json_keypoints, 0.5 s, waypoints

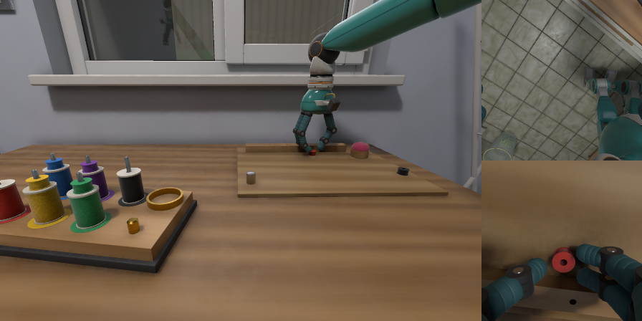R 529 -533 36, 0 -2 -100, 38 93 -2, 24, tips 0 -21 146, 12 20 146, -12 20 147. L 369 379 480, 0 0 -100, 0 -100 0, 126, tips 0 75 145, 12 -74 147, -12 -74 147. Base. Head -34 20. Camera 174 -52 196, 78 -53 -34, -56 -83 0
{"right": {"points": [529.8, -531.2, 156.2, 521.1, -553.8, 36.6, 537.8, -512.6, 35.9], "thumb": [0.0, -21.2, 145.6], "index": [11.5, 20.3, 146.4], "middle": [-11.5, 20.4, 146.9]}, "left": {"points": [369.5, 379.4, 599.9, 369.4, 306.4, 479.9, 369.3, 452.5, 479.9], "thumb": [0.0, 75.1, 145.4], "index": [11.5, -74.1, 146.5], "middle": [-11.5, -74.1, 146.5]}, "base": [0.0, 0.0, 0.000], "head": [-0.593, 0.347]}

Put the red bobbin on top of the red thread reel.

{"right": {"points": [530.0, -530.5, 145.9, 522.6, -550.3, 26.2, 537.0, -514.8, 25.6], "thumb": [0.0, -16.2, 145.6], "index": [11.5, 16.3, 146.4], "middle": [-11.5, 14.9, 146.7]}, "left": {"points": [369.4, 379.4, 600.0, 369.3, 306.4, 480.0, 369.2, 452.5, 480.1]}, "base": [0.0, -0.1, 0.000], "head": [-0.591, 0.347]}
